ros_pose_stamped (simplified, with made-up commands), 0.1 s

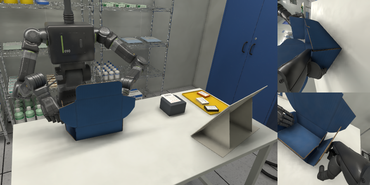R 489 -171 62, -17 28 -94, 98 13 -14, 30, tips 16 16 107, 16 77 108, 6 44 75, -10 40 66, -22 39 60. L 570 107 25, 66 3 -75, 3 100 7, 4, tips 12 -38 123, 21 -57 123, 4 -57 124, -12 -57 121, -27 -58 109. Base. Camera 1401 -261 658, -77 45 -45, 47 88 6
right_pose: {position: {x: 0.4886, y: -0.1713, z: 0.0623}, orientation: {x: -0.656, y: -0.736, z: -0.048, w: 0.159}}
right_gripper: {position: 0.0295}
right_thumb: {thumb_x: 0.0158, thumb_y: 0.0159, thumb_z: 0.1069}
right_index: {index_x: 0.0159, index_y: 0.0770, index_z: 0.1081}
right_middle: {middle_x: 0.0064, middle_y: 0.0439, middle_z: 0.0746}
right_ring: {ring_x: -0.0100, ring_y: 0.0403, ring_z: 0.0658}
right_little: {little_x: -0.0216, little_y: 0.0391, little_z: 0.0595}
left_pose: {position: {x: 0.5696, y: 0.1071, z: 0.0250}, orientation: {x: 0.027, y: 0.936, z: 0.028, w: 0.350}}
left_gripper: {position: 0.0037}
left_thumb: {thumb_x: 0.0115, thumb_y: -0.0382, thumb_z: 0.1231}
left_index: {index_x: 0.0207, index_y: -0.0566, index_z: 0.1234}
left_middle: {middle_x: 0.0038, middle_y: -0.0572, middle_z: 0.1243}
left_ring: {ring_x: -0.0123, ring_y: -0.0572, ring_z: 0.1212}
left_little: {little_x: -0.0269, little_y: -0.0580, little_z: 0.1086}
base: {forward: 0.0000, left: 0.0000, turn_left: 0.000}

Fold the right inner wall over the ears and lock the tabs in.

right_pose: {position: {x: 0.4918, y: -0.1470, z: 0.0729}, orientation: {x: -0.651, y: -0.746, z: 0.006, w: 0.139}}
right_gripper: {position: 0.0300}
right_thumb: {thumb_x: 0.0157, thumb_y: 0.0157, thumb_z: 0.1074}
right_index: {index_x: 0.0153, index_y: 0.0777, index_z: 0.1076}
right_middle: {middle_x: 0.0065, middle_y: 0.0439, middle_z: 0.0747}
right_ring: {ring_x: -0.0100, ring_y: 0.0403, ring_z: 0.0659}
right_little: {little_x: -0.0214, little_y: 0.0391, little_z: 0.0596}
left_pose: {position: {x: 0.5680, y: 0.1079, z: 0.0108}, orientation: {x: 0.030, y: 0.939, z: 0.032, w: 0.341}}
left_gripper: {position: 0.0000}
left_thumb: {thumb_x: 0.0187, thumb_y: -0.0649, thumb_z: 0.1113}
left_index: {index_x: 0.0205, index_y: -0.0460, index_z: 0.1196}
left_middle: {middle_x: 0.0043, middle_y: -0.0509, middle_z: 0.1218}
left_ring: {ring_x: -0.0125, ring_y: -0.0545, ring_z: 0.1207}
left_little: {little_x: -0.0273, little_y: -0.0585, little_z: 0.1089}
